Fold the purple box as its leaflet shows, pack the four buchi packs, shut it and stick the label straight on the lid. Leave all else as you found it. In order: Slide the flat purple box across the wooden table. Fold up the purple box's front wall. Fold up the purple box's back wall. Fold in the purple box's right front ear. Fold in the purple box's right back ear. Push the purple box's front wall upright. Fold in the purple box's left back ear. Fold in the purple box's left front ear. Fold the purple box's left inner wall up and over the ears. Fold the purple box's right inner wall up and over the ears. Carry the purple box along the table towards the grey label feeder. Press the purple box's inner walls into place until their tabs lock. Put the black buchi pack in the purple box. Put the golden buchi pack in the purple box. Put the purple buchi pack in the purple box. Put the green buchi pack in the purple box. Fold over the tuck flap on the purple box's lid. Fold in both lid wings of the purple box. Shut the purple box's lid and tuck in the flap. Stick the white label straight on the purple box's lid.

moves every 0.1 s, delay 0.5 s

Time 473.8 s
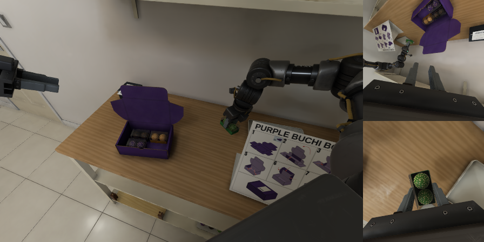C546 R550638380490598518586500552045e608551341 L412562349574553541452500588028e356539258 E476546

R448499484502483501500
R447500486501483500500
R446500487500483500500
R446501489500483499500e451498511
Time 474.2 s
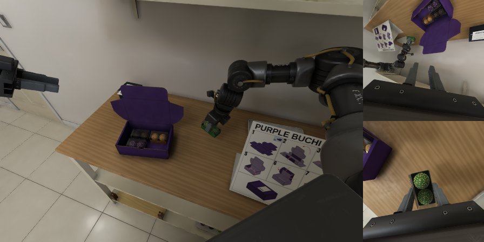C546 R527638374483597517570500571045e595550348 L412562349574553541452500588028e355539258 E476546

R446501490500483499500e448497508
R446502493499483499500
R446502495499483499500
R446503496499483498500
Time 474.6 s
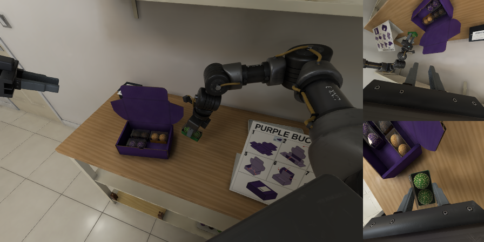C546 R508638369479597514553499585045e582551353 L412562349574553541452500588028e355539258 E476546

R450503497498485498500
R468502498499491499500
hold
hold
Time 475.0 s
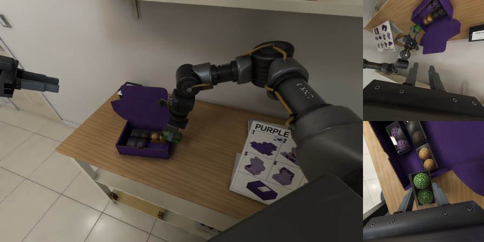C546 R482639365478597507527499596045e555551356 L412562349574553541452500588028e356539258 E476546

R503499500500500501500
hold
hold
hold
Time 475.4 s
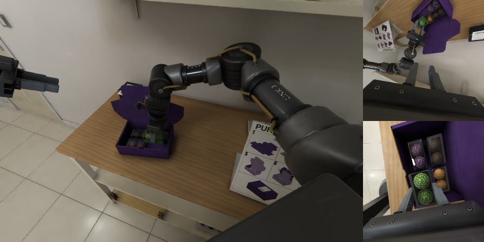C546 R468640364480598503513500599045e540552355 L413563349574553541452500588028e356539258 E476546

hold
R500513499
R501527498
R501533498
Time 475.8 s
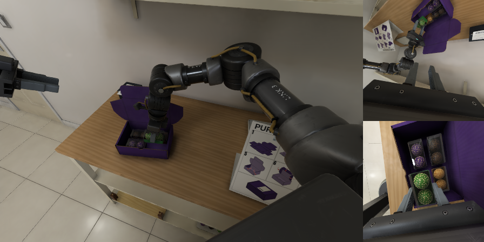C546 R468640364479598503513500599045e540552355 L412562349574553541452500588028e355539258 E476546

R499529500
R499526500
R500523500
R501518500
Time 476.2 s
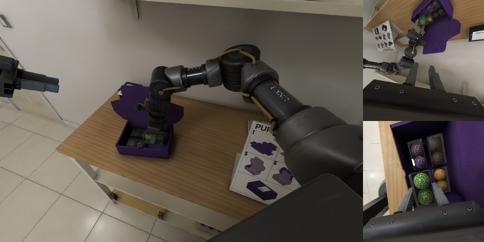C546 R468643364479598503513500599045e540553355 L412562349574553541452500588028e355539258 E476546

R501513500
R501507499
hold
R500502500500500500497
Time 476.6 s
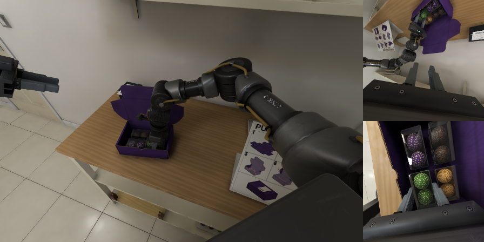C546 R468657364479598502513500599045e538563354 L412563349574553541452500588028e356539258 E476546

hold
hold
hold
hold
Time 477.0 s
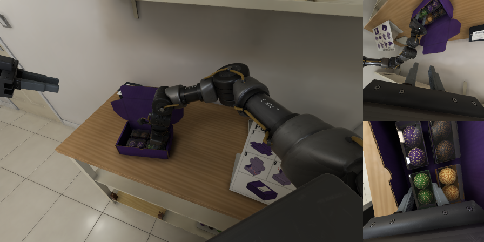C546 R468660364479598503513500599045e537565353 L412562349574553541452500588028e355539258 E476546

R500502500500500500508
hold
hold
hold
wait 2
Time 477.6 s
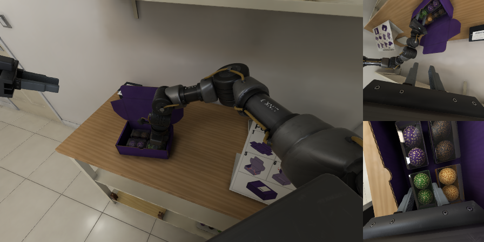C546 R468660364479598503513500599046e537565354 L412562349574553541452500588028e355540258 E476546

R500492499
R500481500
R500468500
R501459500
R502456493499499502500e510470505
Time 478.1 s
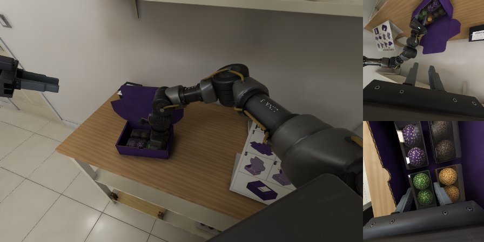C546 R468661364479598503513500599053e537566353 L412562349574553541452500588028e356539258 E476546

R505461480497497506500
R509469467494495510500
R512473458492493514500
R512473455491492517500
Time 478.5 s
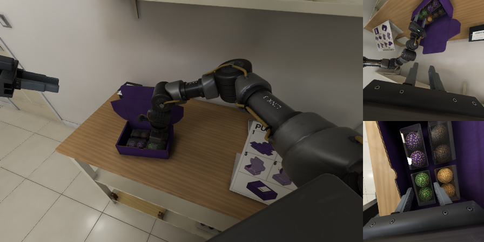C546 R468651364479598503513500599053e539558355 L412562349574553541452500588028e356539258 E476546

R510470456490491518500
R506464460489490519500
R503459465489490520500
R500455472489490521500
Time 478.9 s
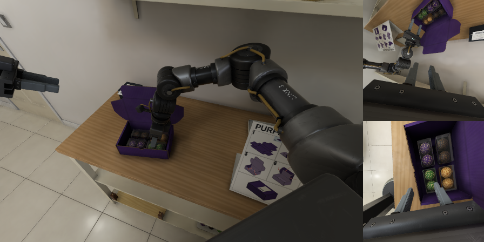C546 R471636354469595497507506600053e554552357 L412563349574553541452500588028e356540258 E476546

R497450479489489521500
R493447487489490520500e522500495
R490444494489490520500e515499496
R488444500490491519500e508499499
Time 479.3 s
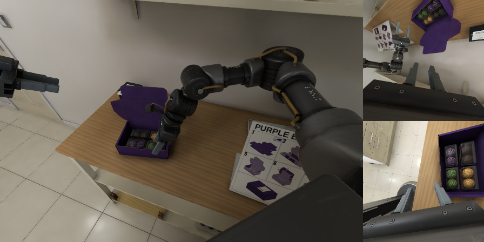C546 R474624338449584481493518598053e569554355 L412563349574553541452500588028e355540258 E476546

R486444506491491518500
R489457507493493514500
R494478504
hold
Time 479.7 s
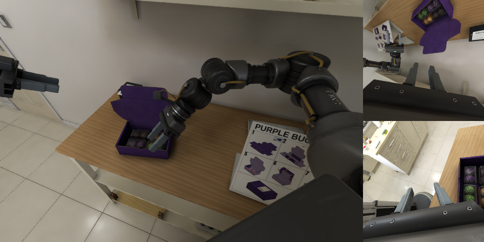C546 R472600329431560460470528591053e584554352 L412562349574553541452500588028e355539258 E476546

hold
R500500500
B500500503
B500500510
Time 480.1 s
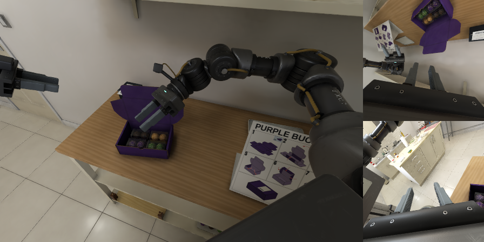C546 R468581330425540447455529585053e585554352 L412562349574553541452500588028e356539258 E476546

B500500521
L498500499 B500500533
B500500543
R497499498 L497500498 B500500552
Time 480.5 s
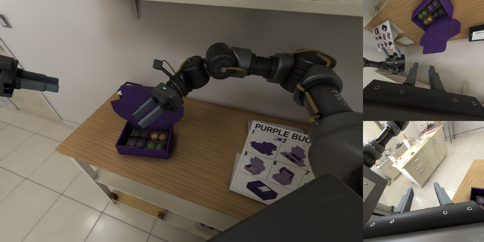C546 R468580330425538446454529584053e584554352 L412562349574553541452500588028e355539258 E476546

B500500560
R499500499 B500500567
B500500571
L499499499 B500500575
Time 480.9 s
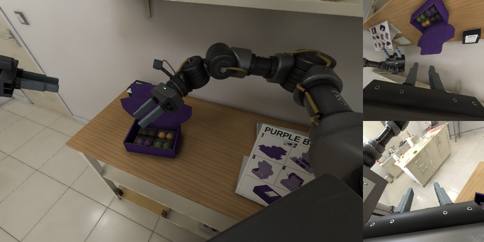C546 R468580330425538446454529584053e584554352 L412562349574553541452500588028e355539257 E476546

L499499499500499500500 B500500578
B500500578
B500500577
B499500573
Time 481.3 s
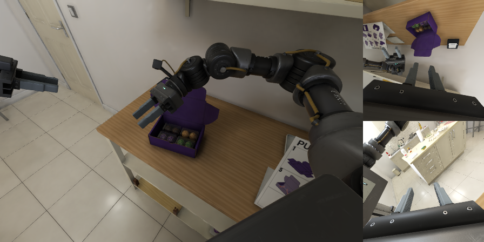C546 R467580330425538446454529584053e588554350 L412562349574553541452500588028e356539261 E476546

B499500568
R501499500500500501500 B500500562
R501499500 B500500555
B500500547
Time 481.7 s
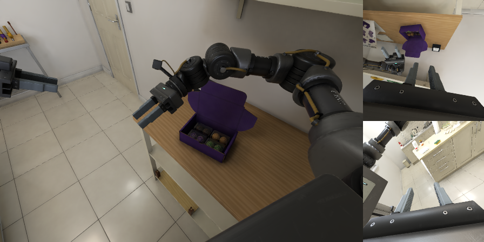C546 R467580330425538446454529584053e584554352 L412562349574553541451500587028e355539257 E476546

L502500500 B500500538
R502500500 L502500500 B500500527
B500500515
R503500501 L503500501500501500500 B501500505
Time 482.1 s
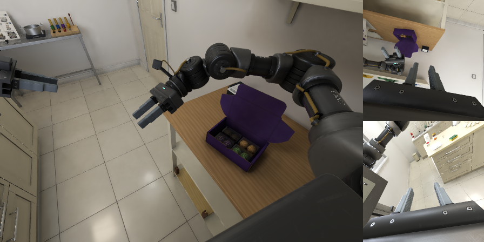C546 R467580330425538446454529584053e584555352 L412562349574553541451500587028e355539257 E476546

B507500500
B517500498
B527500496
B537500495
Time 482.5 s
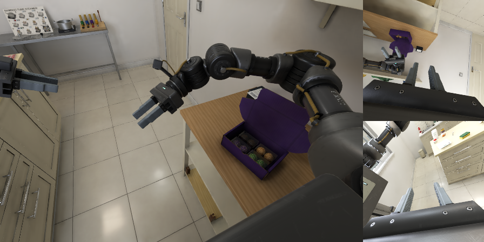C546 R468580330425538446454529584053e585555352 L412562349574553541451500587028e356540258 E476546

B545500494
B552500494
B558500494
B562500494
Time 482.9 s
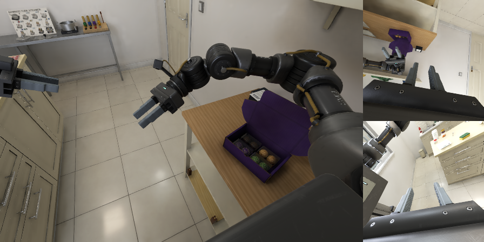C545 R468579331425538446454528584053e584555352 L412562349574553541452499588028e355540258 E476546

B564499493
B564499494
B562500496
B558500497
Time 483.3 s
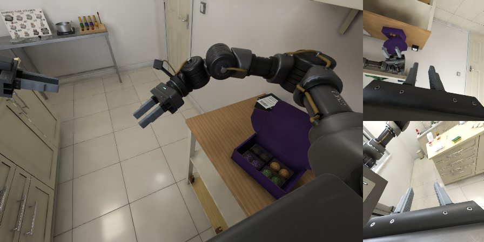C545 R468580331425537446454529584053e584555352 L412562349574553541452500588028e355540258 E476546

B553500495
B546500495
B538500496
B528500497
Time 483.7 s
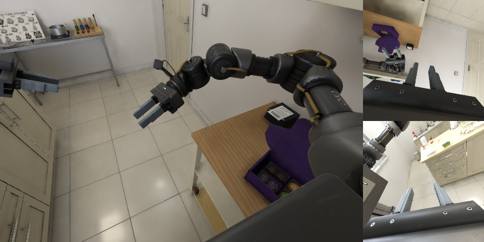C546 R468580330425537446454529584053e585555351 L412563349574553541452500588028e356539257 E476546

B519500498
hold
B501500497
B499500492
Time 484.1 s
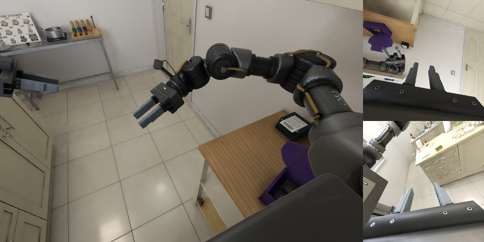C546 R468580330425537446454529584053e585555351 L412563349575553540452500588028e356539257 E476546

B499500484
B498500476
R501501502 L501501503 B497500468
L502500502 B497500462
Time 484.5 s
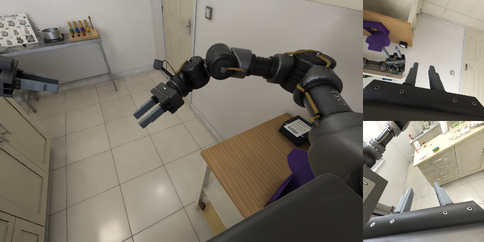C546 R468580330425537446454529584053e585555351 L412563349575553540452500588028e356539257 E476546

B497500455
R502499499 L502498499 B496500448
B496500443
B496500438
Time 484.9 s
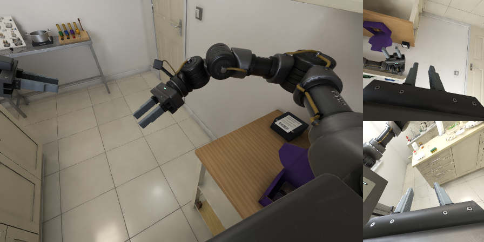C546 R468580330425538446454529584053e585555352 L412563349575553541452500588028e356540257 E476546

B495500432
L501500500 B495500428
B495500425
B495500423
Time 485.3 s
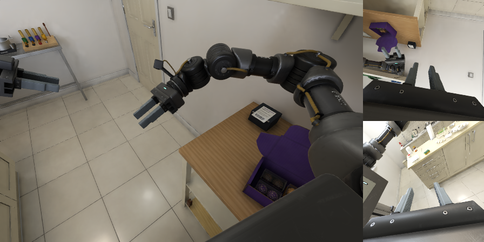C546 R468580331425538446454529584053e585555352 L413562349574553541452500588028e356539258 E476546

L501500500 B494500419
B494500418
B494500417
B494500416
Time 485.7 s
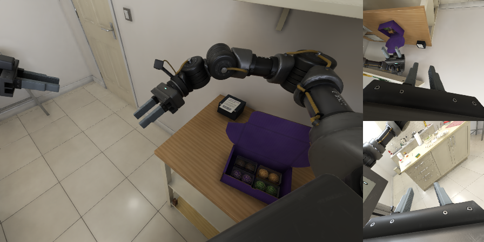C546 R468580331425537446454529584053e585555352 L413562349575553541452500588028e356539258 E476546

B494500417
B495500418
B495500421
B494500422
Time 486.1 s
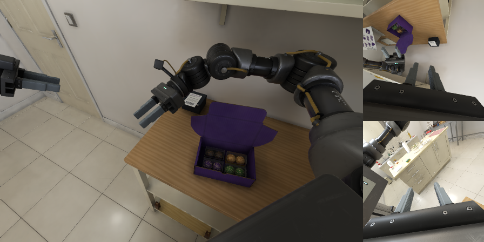C546 R468580331425537446454529584053e585555352 L413562349575553541452500588028e356539258 E476546

B495500426
L500499498 B495500430
B495500434
B495500439
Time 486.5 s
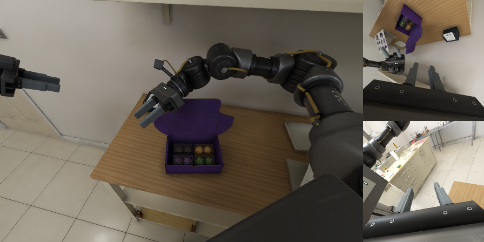C546 R468580331425537446454529584053e585555352 L413562349574553541452500588028e356539258 E476546

B496500445
B497500450
L499500499 B497500456
B497500463
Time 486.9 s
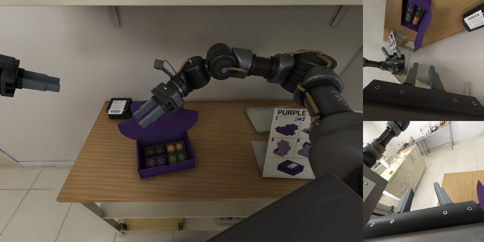C546 R468580331425537446454529584053e585555352 L413562349574553541452500588028e356539258 E476546

R499500499 L499500499 B498500471
B498500478
L498500499 B499500485
L498500499 B499500493
